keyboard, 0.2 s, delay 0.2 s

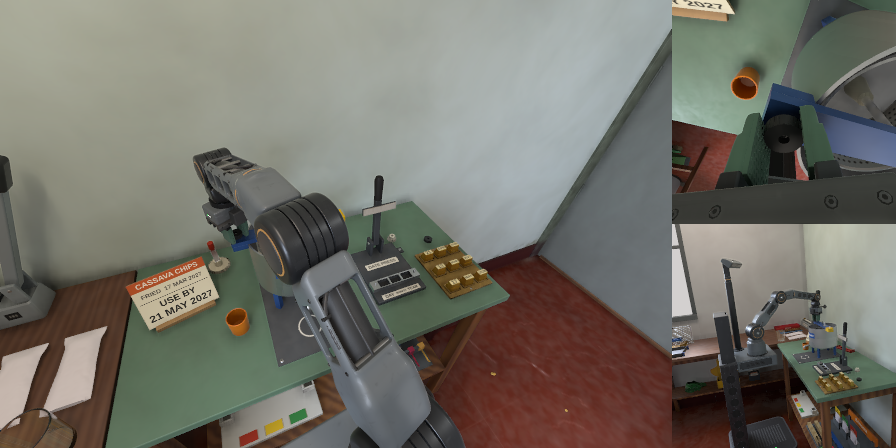R -255 481 536, 0 100 0, 63 0 77, 29. Base. Head -27 40. Camera 749, 0 64 77, 100 0 0

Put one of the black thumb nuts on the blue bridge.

> a1 z10
